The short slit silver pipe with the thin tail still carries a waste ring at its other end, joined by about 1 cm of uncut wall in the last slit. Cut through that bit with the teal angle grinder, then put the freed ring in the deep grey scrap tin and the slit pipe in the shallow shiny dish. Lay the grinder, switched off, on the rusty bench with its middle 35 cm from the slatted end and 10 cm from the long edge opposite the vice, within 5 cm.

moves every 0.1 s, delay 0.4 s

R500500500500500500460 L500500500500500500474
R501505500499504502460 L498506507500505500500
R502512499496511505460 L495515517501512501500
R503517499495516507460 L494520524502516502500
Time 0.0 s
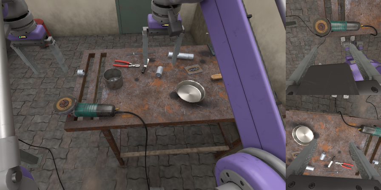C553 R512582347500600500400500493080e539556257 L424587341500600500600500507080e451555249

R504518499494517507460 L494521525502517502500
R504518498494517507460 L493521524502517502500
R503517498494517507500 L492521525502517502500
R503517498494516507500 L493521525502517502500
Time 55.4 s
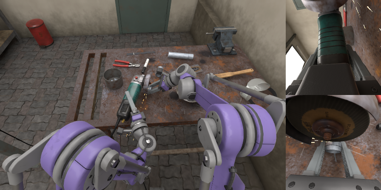C553 R504664382433572519527500596035e543568283 L480644358464497593493600500060e474566269

L500498500499500501500
hold
L500498500
hold
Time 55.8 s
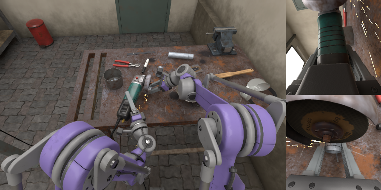C553 R505664382433572519528500596035e544568283 L480644358464498593493600500060e474566269

L499496500
L498493501
L499494501
L499497500
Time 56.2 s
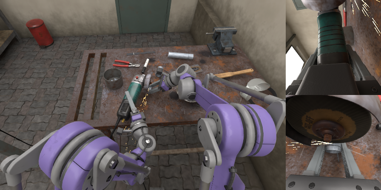C553 R504664382433572519528500596035e544568283 L480644358465498594494600499060e474565269

L499496500
hold
hold
R500501500
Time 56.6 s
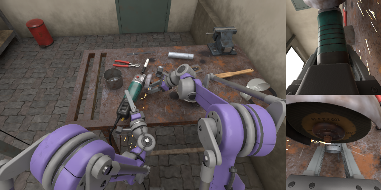C553 R505664382433572519528500596035e544568283 L479643358465499594493600498060e472564267

hold
hold
hold
hold
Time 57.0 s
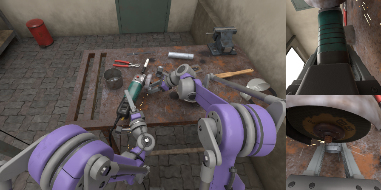C554 R510667383433572519528500596035e549571283 L484646358465499594492600498059e478567266

hold
hold
hold
hold
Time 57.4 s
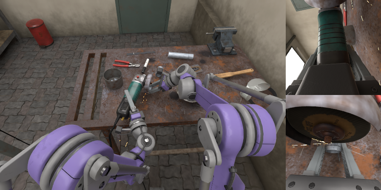C553 R505664382433572519528500596035e544568283 L479642358465499594492600498059e472563266

L499492500
L497486500
L493486500502500498500
L492489501503500498500
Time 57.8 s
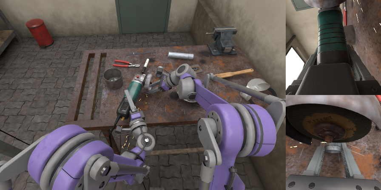C553 R505664382433572519528500596036e544568283 L479642358465499594492600498059e472563266

L495493502
hold
hold
hold
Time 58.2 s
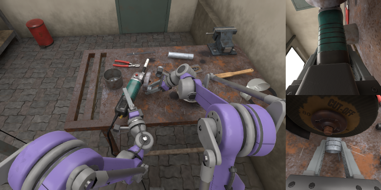C553 R505664382433572519528500596035e544568283 L476638359465499594493600499059e468561262

hold
hold
hold
hold
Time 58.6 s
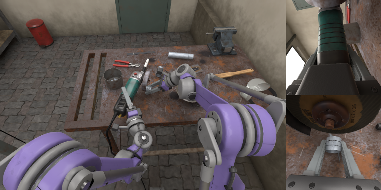C553 R505664382433572519528500596035e544568283 L476638359465499594492600499059e468561262

hold
hold
hold
hold
